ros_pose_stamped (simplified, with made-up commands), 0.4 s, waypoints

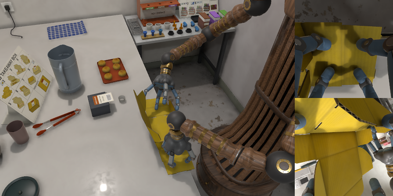R 609 -124 847, 38 76 -53, -3 59 81, 177, tips 0 -98 178, 98 0 179, 0 98 179, -100 0 179. L 603 182 774, -11 2 -99, -70 71 9, 68, tips 0 45 179, 45 0 179, 0 -42 178, -45 -2 179. Base. Camera 919 797 1836, -18 -70 -69, -97 25 0
right_pose: {position: {x: 0.6087, y: -0.1242, z: 0.8472}, orientation: {x: 0.074, y: 0.872, z: 0.449, w: 0.179}}
right_gripper: {position: 0.1767}
right_thumb: {thumb_x: 0.0000, thumb_y: -0.0981, thumb_z: 0.1784}
right_index: {index_x: 0.0982, index_y: 0.0002, index_z: 0.1788}
right_middle: {middle_x: 0.0000, middle_y: 0.0982, middle_z: 0.1792}
right_ring: {ring_x: -0.0996, ring_y: -0.0004, ring_z: 0.1791}
left_pose: {position: {x: 0.6034, y: 0.1816, z: 0.7742}, orientation: {x: 0.382, y: -0.923, z: -0.032, w: 0.048}}
left_gripper: {position: 0.0677}
left_thumb: {thumb_x: 0.0000, thumb_y: 0.0449, thumb_z: 0.1792}
left_index: {index_x: 0.0451, index_y: 0.0000, index_z: 0.1788}
left_middle: {middle_x: -0.0004, middle_y: -0.0424, middle_z: 0.1781}
left_ring: {ring_x: -0.0446, ring_y: -0.0023, ring_z: 0.1787}
base: {forward: 0.0000, left: 0.0000, turn_left: 0.000}

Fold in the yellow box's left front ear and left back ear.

right_pose: {position: {x: 0.6088, y: -0.1253, z: 0.8390}, orientation: {x: 0.065, y: 0.901, z: 0.396, w: 0.166}}
right_gripper: {position: 0.1543}
right_thumb: {thumb_x: 0.0000, thumb_y: -0.0877, thumb_z: 0.1805}
right_index: {index_x: 0.0803, index_y: -0.0001, index_z: 0.1811}
right_middle: {middle_x: 0.0000, middle_y: 0.0820, middle_z: 0.1818}
right_ring: {ring_x: -0.0819, ring_y: 0.0002, ring_z: 0.1813}
left_pose: {position: {x: 0.6034, y: 0.1829, z: 0.7644}, orientation: {x: 0.383, y: -0.921, z: -0.041, w: 0.056}}
left_gripper: {position: 0.0855}
left_index: {index_x: 0.0455, index_y: 0.0000, index_z: 0.1789}
left_middle: {middle_x: -0.0029, middle_y: -0.0605, middle_z: 0.1831}
left_ring: {ring_x: -0.0566, ring_y: -0.0013, ring_z: 0.1817}
base: {forward: -0.0001, left: 0.0000, turn_left: 0.000}
